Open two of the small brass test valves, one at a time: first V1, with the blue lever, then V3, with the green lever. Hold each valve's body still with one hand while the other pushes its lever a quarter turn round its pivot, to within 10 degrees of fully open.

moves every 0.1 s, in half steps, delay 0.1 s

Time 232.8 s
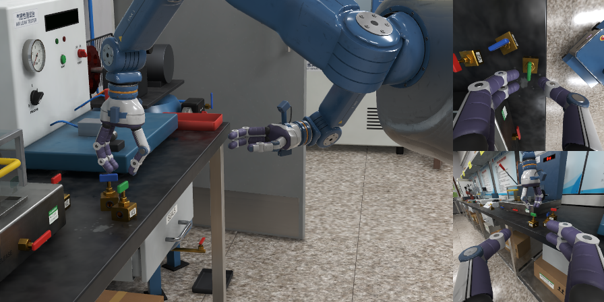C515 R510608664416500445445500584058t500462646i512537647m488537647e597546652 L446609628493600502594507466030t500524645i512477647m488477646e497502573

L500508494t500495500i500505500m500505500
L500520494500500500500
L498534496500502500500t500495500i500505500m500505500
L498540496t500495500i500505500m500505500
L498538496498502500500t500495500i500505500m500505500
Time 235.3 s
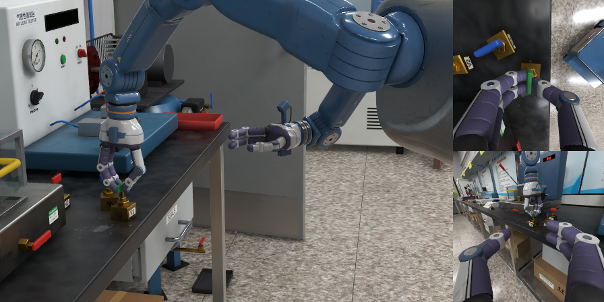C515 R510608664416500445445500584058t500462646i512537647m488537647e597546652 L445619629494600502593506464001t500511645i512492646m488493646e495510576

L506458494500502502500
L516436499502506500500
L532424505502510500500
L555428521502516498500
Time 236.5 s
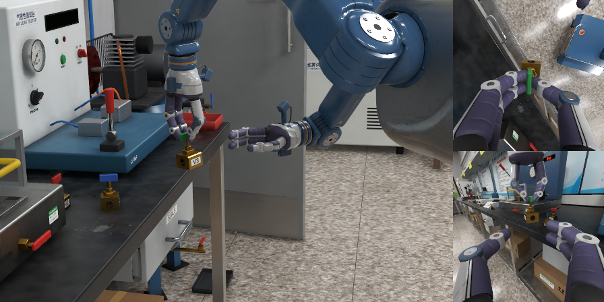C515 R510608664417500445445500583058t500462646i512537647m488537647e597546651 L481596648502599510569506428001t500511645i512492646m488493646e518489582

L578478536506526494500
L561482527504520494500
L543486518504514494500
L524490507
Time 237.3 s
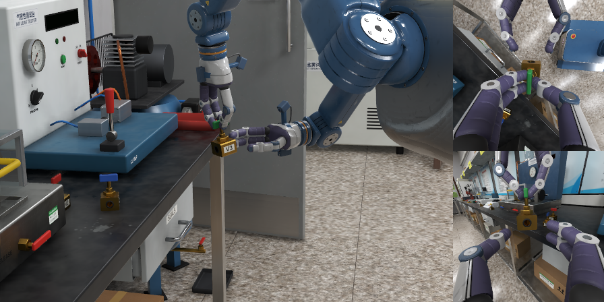C515 R510608664416500445445500584058t500462646i512537647m488537647e597546652 L497592656508599513556507417001t500511645i512492646m488493646e530486587

hold
L506496496
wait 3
R499502480t500505500i500495500m500495500
R487502471
R476500461496502498500t500505500i500495500m500495500
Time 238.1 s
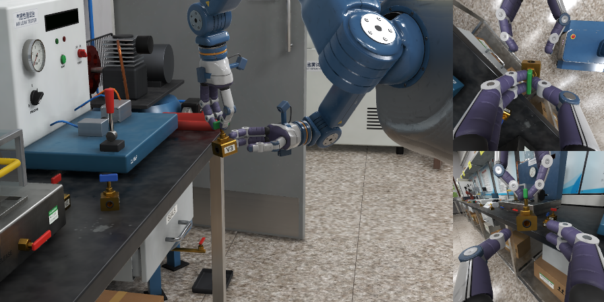C515 R510608664416500445445500584056t500463646i512536647m488537647e597546651 L497593656508599513556507417001t500511645i512492646m488493646e531487587

R472500459t500505500i500495500m500495500
R476500461t500505500i500495500m500495500
R483500469t500505500i500495500m500495500
R497500478498500498500t500505500i500495500m500495500 L506496496
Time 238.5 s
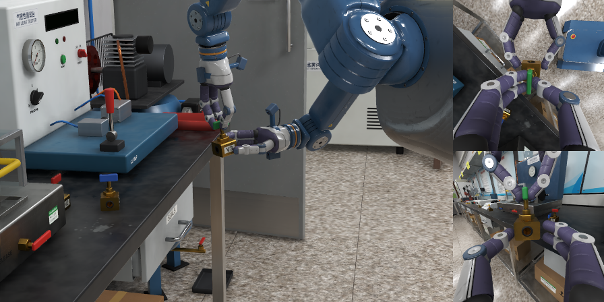C515 R503608659416500446446501584043t500469646i512530647m488530647e593547648 L497593656508599513556507417001t500511645i512492646m488493646e531487587

Rt500501500i500495500m500495500
Ri500495500m500495500
Rt500502500i500499500m500499500
R511500484t500516495i500491497m500491497
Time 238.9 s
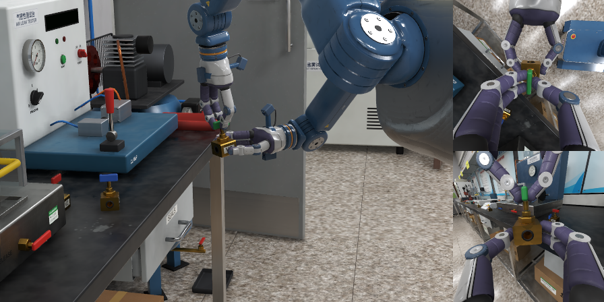C515 R501608658416500446446500584037t500471646i512525647m488526647e592548647 L497593656508599513556507417001t500511645i512492646m488493646e531486587

Rt500529489i500482494m500482494
Rt500536483i500474490m500474490
hold
Ri500473490m500474490 L504496496500498500500
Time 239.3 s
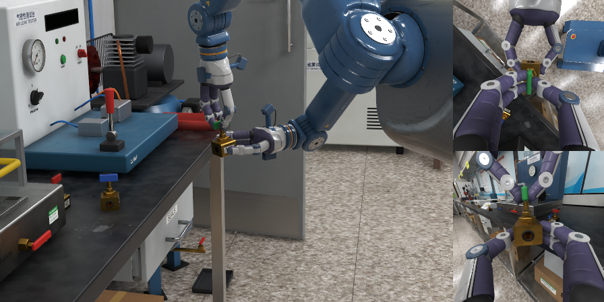C515 R501608658416500446446500584034t500474645i512524646m488525646e592548647 L497593656508599513556507417001t500511645i512492646m488493646e531486587

L504496496498484498500
Rm500473490 L506496494496464496500
L506496494492440496500
L506496496490420494500
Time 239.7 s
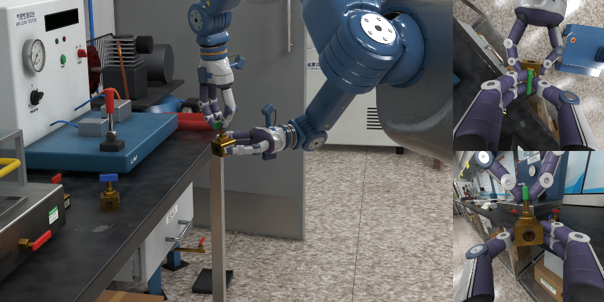C515 R501608658416500446446500584033t500474645i512525647m488525646e592548647 L497593656507599513566505425001t500511645i512493646m488492646e531487587

L506496496490406494500i500522487m500528484
Rt500531486i500470488m500471488 L504494498490402492500i500520488m500530483
L504492498490402492500
L504492496488398491500
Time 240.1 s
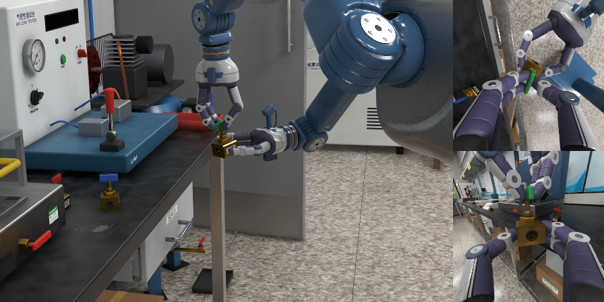C515 R501608657417500445445502583033t500477643i512527648m488527648e592548647 L497593655505599509597498474002t500511645i512495645m488489647e532487588

L504492496488398493500
L504492496490402494500m500531482
L504492498490400494500
Rt500530488i500469487m500469487 L504492498490406494500
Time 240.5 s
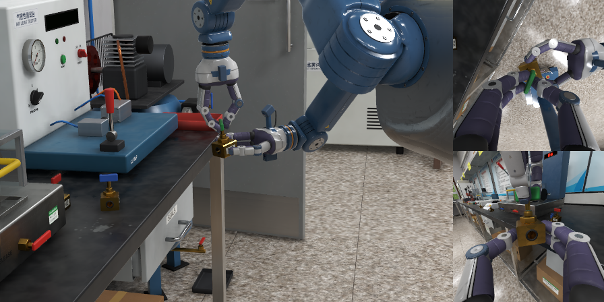C515 R501608657417500445445502583033t500477643i512527648m488527647e592548647 L497593655505600504590494542002t500511645i512495645m488489647e532489589

L504494496492422494500
L504494496494444496500
L504492496498468498500
L504492496500486500500
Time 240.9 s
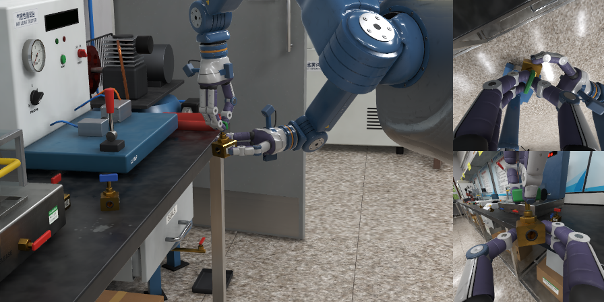C515 R501608657417500445445502583033t500477644i512527648m488527648e592548647 L498593655508600501556495582002t500511645i512495645m488489647e531491590

hold
hold
Rt500523492i500475491m500476491 L502492496504516500500i500519489m500532481
R508496492t500508498i500491498m500491498 L502494496506532502500
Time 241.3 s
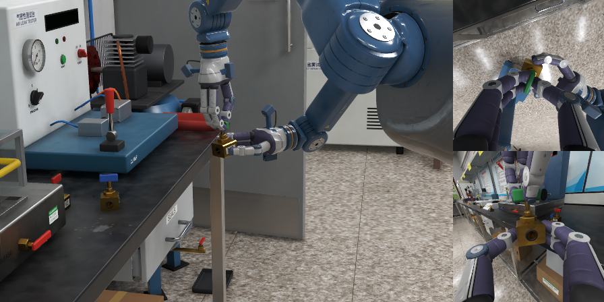C515 R501608657417500445445502583033t500476644i512527648m488527648e592548647 L498593655508600501552495585002t500511645i512495645m488489647e531491590

R510496492t500499500i500501500m500501500 L504492496506540502500
R512496495t500497500i500503500m500503500 L502494496504540504500
R524496501t500496500i500505500m500505500 L490496490i500522488m500529483
R538498510t500487501i500511499m500511499 L473504479500500502500
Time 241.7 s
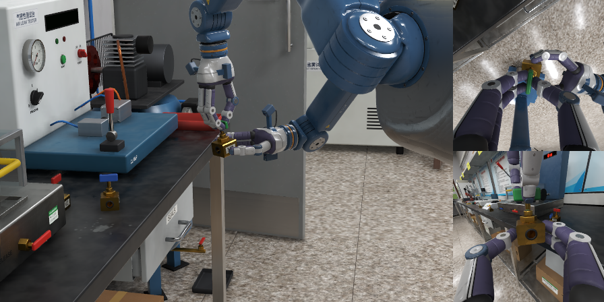C515 R502608658416500445445501584038t500474644i512529648m488529648e592548647 L497593655507600502572494569001t500511645i512493646m488492646e531490590

R557498523t500489501i500508499m500508499 L451510468498482502500
R571500529 L434516459496476504500
R580500536i500501499m500501499 L416518450496472506500
R579502532498500498500i500499499 L408520446494470506500
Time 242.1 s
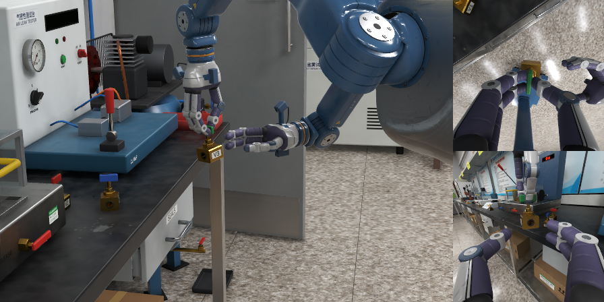C515 R510607665416500446446500584058t500463645i512538647m488538647e597545652 L487595650505600501567496574001t500511645i512493646m488492646e524491587

R565502523m500499500 L404520444494468506500
R547502512 L402520443494468508500
R528502499 L402520443494466508500
L404524444494468508500
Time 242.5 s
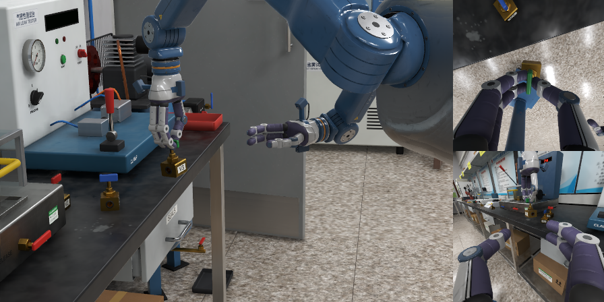C515 R522608672416500446446500584058t500462645i512537646m488537647e603544657 L468600640502600498550501586001t500511645i512493646m488492646e510496582

R509500488 L412536446494470506500
L424548452494474506500
L450560462496482506500
L475562475498490504500i500524487m500527484
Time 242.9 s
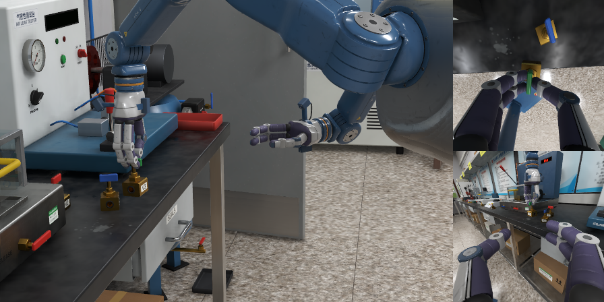C515 R523608672416500446446500584057t500462645i512537646m488537647e604544657 L449608631500600494531506595001t500511645i512493646m488492646e499506578

L497548486498496502500
L504530490
L506510492
hold
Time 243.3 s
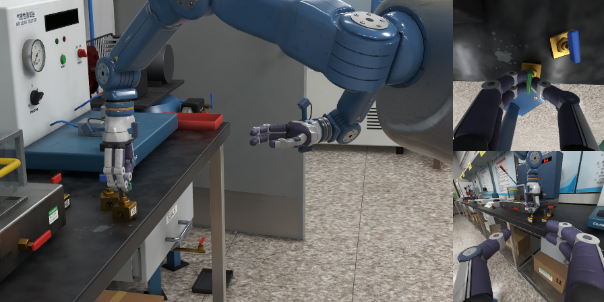C515 R523608672416500446446501584057t500462645i512537646m488537647e604544657 L446619628499600492527508596001t500511645i512493646m488492646e496515580

L504500490
hold
hold
L509502488t500477487i500519490m500521488
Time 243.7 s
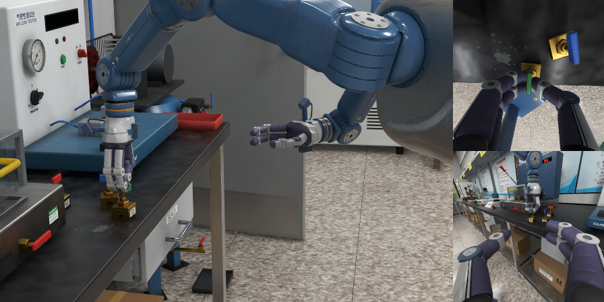C515 R523608672416500446446501584057t500462645i512537646m488537647e604544657 L445619629498600493527507596001t500511645i512493646m488492646e496515580

Lt500492497i500507498m500508497
L509500488t500501500i500499500m500499500
L509496488t500503500i500497500m500497500
L507484488t500504500i500495500m500495500
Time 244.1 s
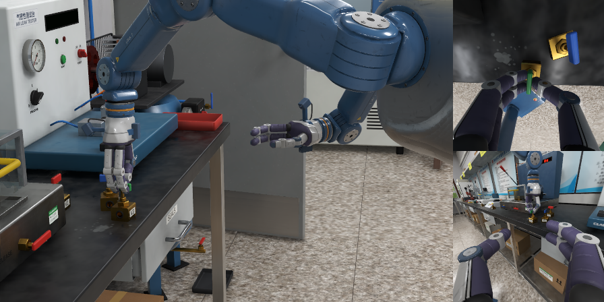C515 R523608672416500446446501584057t500462645i512537646m488537647e604544657 L445619629498600493527507596004t500512645i512492647m488491647e496515580

L507468488t500517499i500481499m500481499
L507446488t500521500i500476500m500477500
L511432488t500516500i500482500m500482500
L519418487500500500500
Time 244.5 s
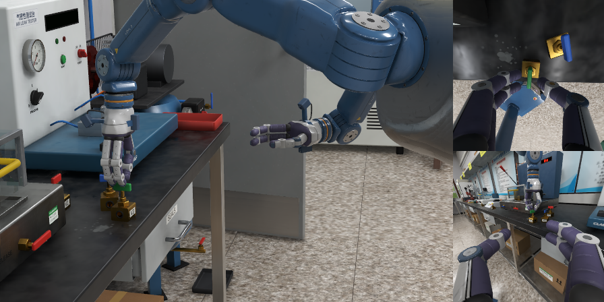C515 R523608672416500446446501584057t500462645i512537646m488537647e604544657 L445613629498600493527507596034t500527645i512476647m488476646e497511578

L533418483t500502500
L545428482
R506498490500500500500 L549440484498498500500
L539456488
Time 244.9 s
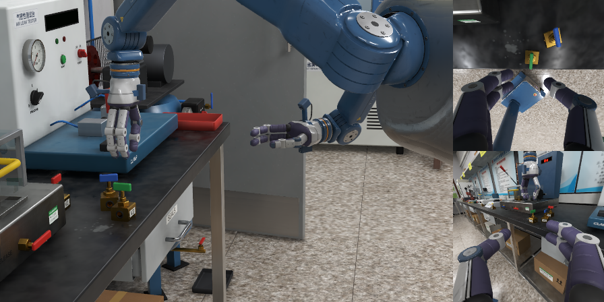C515 R523608672416500446446501584057t500462645i512537646m488537647e604544657 L450598628498600494527507596050t500534645i512467647m488467646e500498573

L529470489
L514486491
hold
hold
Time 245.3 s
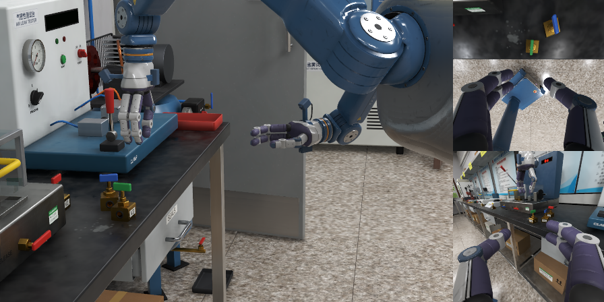C515 R523608672416500446446500584057t500462645i512537646m488537647e604544657 L456591627498600493527507596050t500534645i512467647m488467646e504491571

hold
L502498494
hold
hold
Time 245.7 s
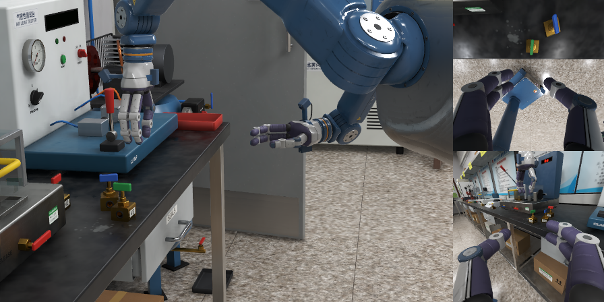C515 R523608672416500446446500584057t500462645i512537646m488537647e604544657 L456591627498600493527507596050t500534645i512467647m488467646e504491571

hold
hold
hold
hold
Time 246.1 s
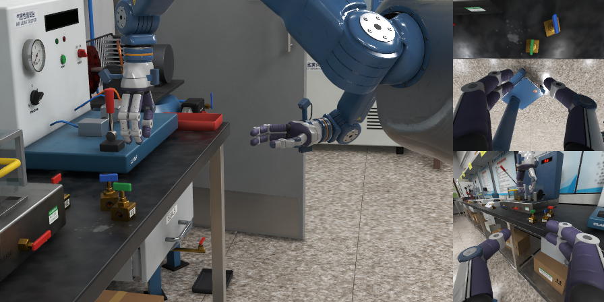C515 R523608672416500446446500584057t500462645i512537646m488537647e604544657 L456591627498600493527507596050t500534645i512467647m488467646e504491571

hold
hold
hold
hold
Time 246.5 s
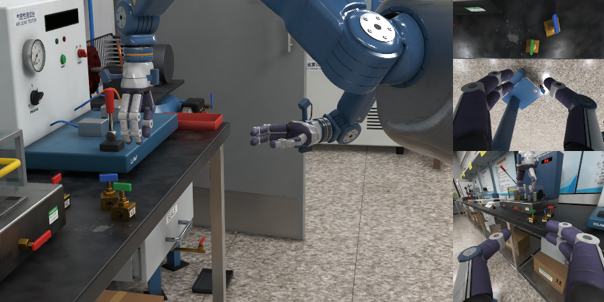C515 R523608672416500446446500584057t500462645i512537646m488537647e604544657 L456591627498600493527507596050t500534645i512467647m488467646e504491571

done
